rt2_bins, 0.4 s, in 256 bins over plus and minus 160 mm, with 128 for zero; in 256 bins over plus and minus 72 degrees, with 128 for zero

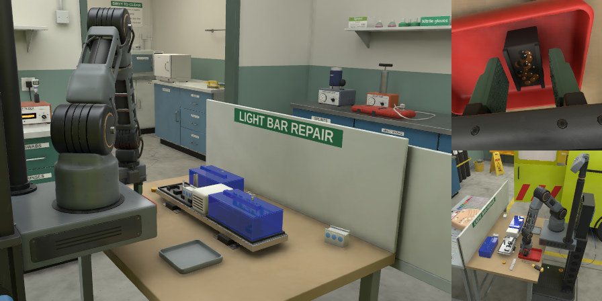R 272 273 48, 0 0 -100, 100 0 0, 46. Base. Camera -241 -951 513, 57 79 -23, 81 -58 2

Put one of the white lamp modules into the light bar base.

0 147 119 164 126 128 109 120 128 128 128
